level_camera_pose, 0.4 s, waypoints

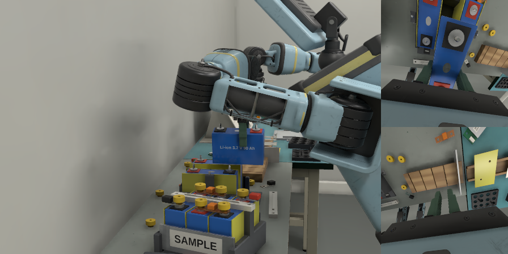R 223 312 1883, 0 100 0, 20 0 98, 16. L 149 316 1485, 3 99 15, 20 -16 97, 51. Base. Camera 511, 0 18 98, 100 2 0
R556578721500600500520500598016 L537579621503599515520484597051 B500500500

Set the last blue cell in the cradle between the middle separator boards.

L537582620502599516519484597041
